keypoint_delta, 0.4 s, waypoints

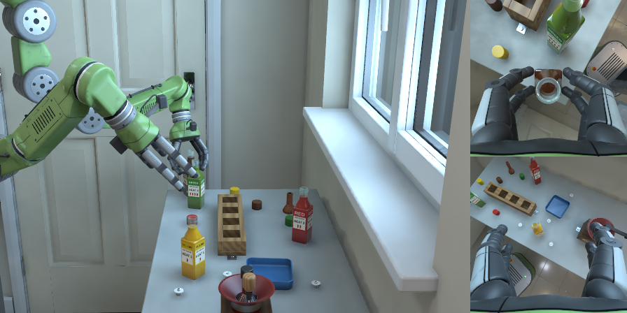R -133 416 1148, 53 78 32, 51 1 -86, 126, tips 18 -74 147, 18 74 147, -18 74 147, -18 -74 147. L -136 630 1733, 18 91 -36, -89 0 -45, 45, tips 18 30 147, 18 -31 147, -18 -31 147, -18 31 147. Base. Camera 719, 0 32 95, 100 -1 0

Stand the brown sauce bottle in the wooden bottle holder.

R500500500500500500500500500 L500500500512500506488500494t500490498i500512498m500511497r500486497
